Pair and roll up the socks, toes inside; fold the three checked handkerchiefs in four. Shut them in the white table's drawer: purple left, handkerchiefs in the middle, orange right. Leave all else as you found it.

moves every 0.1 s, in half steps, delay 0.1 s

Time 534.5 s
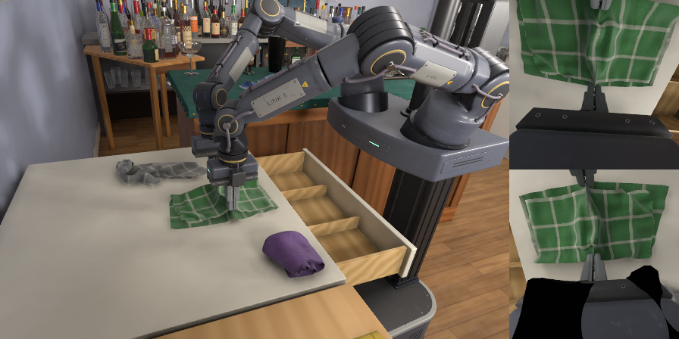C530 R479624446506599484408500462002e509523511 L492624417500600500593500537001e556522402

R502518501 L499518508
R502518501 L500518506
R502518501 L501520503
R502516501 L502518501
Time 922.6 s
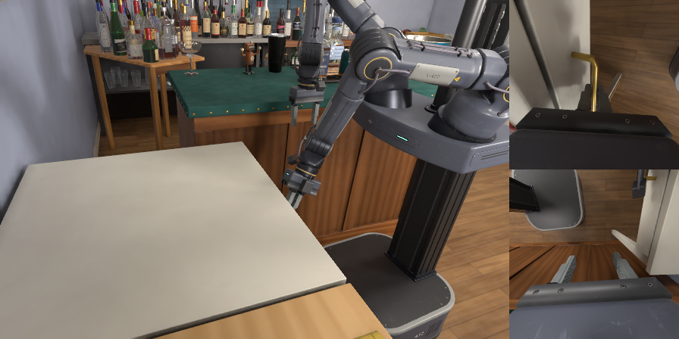C530 R549609523502600497408500461070e556491576 L532656454464587467586545524011e569535443

L491498495
L494498493
L498498495
L500498496
hold
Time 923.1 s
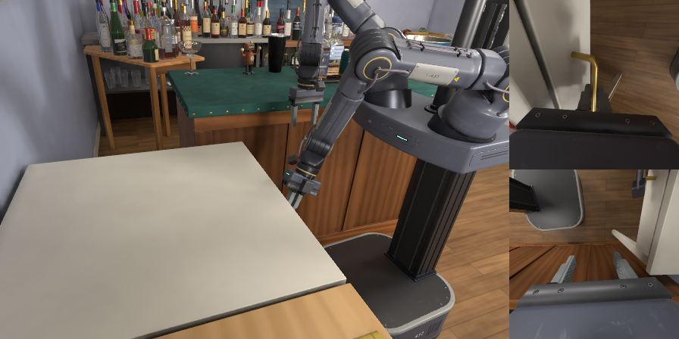C530 R549609523502600497408500461070e556491576 L532656454463587467586546524011e569534443

hold
L499498497497506501515
hold
hold
hold
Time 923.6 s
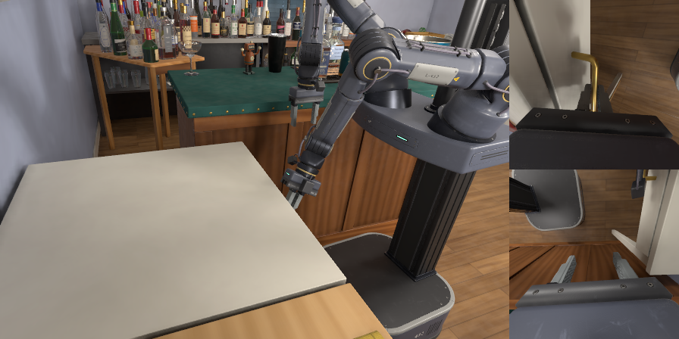C530 R549609523502600497408500461070e556491576 L532655454463587466586546523019e569534443

hold
hold
hold
hold
L505492504
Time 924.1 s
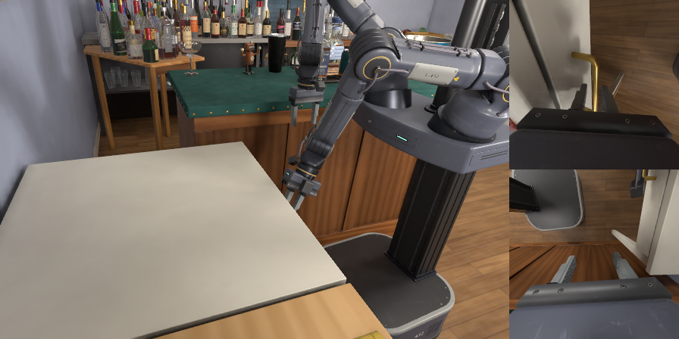C530 R549609523502600497408500461070e556491576 L531655454462586467586546521026e569534443

L506484507
L509476510
L513472511
L515470510
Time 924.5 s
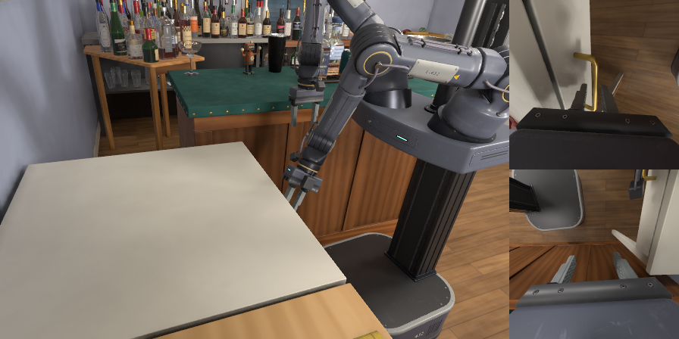C530 R549609523502600497408500461070e556491576 L533651456462586467586546521026e570530444

L520468510501500498504
L525464507504500495500
L532458506507498494509e511462472
L540454496510496491500e516454459
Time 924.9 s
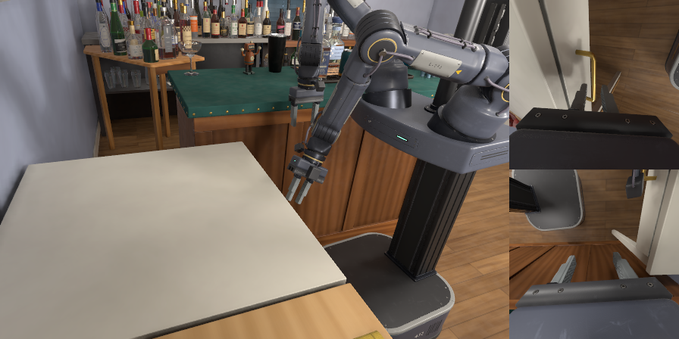C530 R549609523502600497408500461070e556491576 L538643458464588469587543523027e571523441

L547454490512494490513e520448458
L551454485513494488500
L554454482513496488505
L553456479512496490500
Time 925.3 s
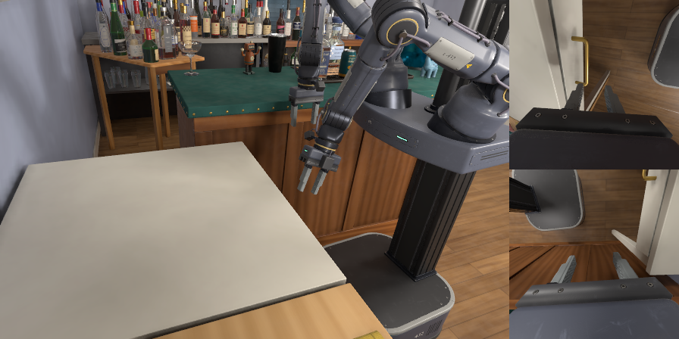C530 R549609523502600497408500461070e556491576 L548634455473593476589533530045e577511432

L552456475512496490506
L555456468513496488500
L557456462513498488505
L559458456511498487500
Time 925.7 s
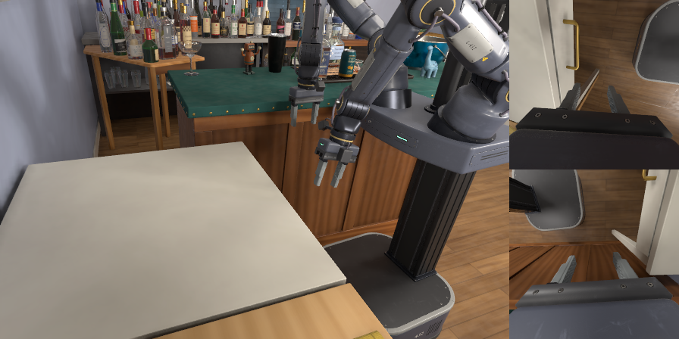C530 R549609523502600497408500461070e556491576 L558625450480597484591524534056e583503423

L558460454511498487504
L556462449512498490500
L555464446512498490504
L553468445510500491500
